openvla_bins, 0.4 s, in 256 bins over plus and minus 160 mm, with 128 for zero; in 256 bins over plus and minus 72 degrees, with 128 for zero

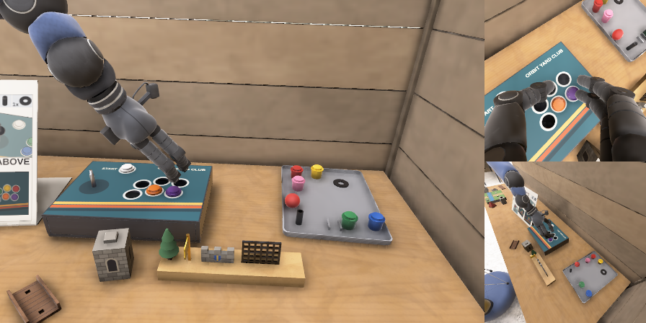R -158 7 679, 37 61 70, 71 31 -64, 40, tips 0 -32 176, 15 31 178, -15 31 178. Base. Camera 443, 3 -88 -47

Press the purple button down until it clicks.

124 140 138 131 131 132 67 128 128 128 128 128 128 128 128 128 128 128 128
